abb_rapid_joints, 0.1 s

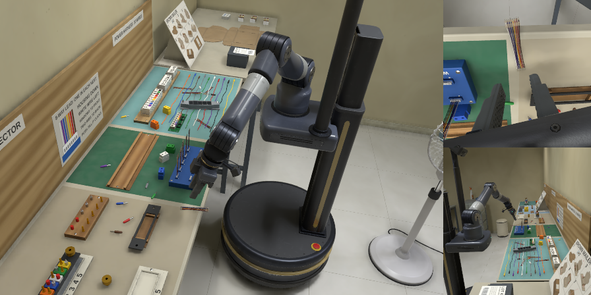R joints -70 64 52 -22 56 65, 346 583 77, 35 6 -93, -27 96 -4, 34. Torso joints 516. Base. Camera 165 1489 922, 9 -80 -59, -98 -17 8
MoveAbsJ [-70.0,63.8,51.7,-22.2,55.7,65.2], vmax, fine, tool0;
g_MoveTo 34.2;
Set_torso [516.4];
Set_base [0.0,0.0,0.0];

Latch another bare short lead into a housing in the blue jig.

MoveAbsJ [-69.5,64.6,50.9,-19.6,55.2,67.5], vmax, fine, tool0;
Set_base [0.0,-0.1,0.0];
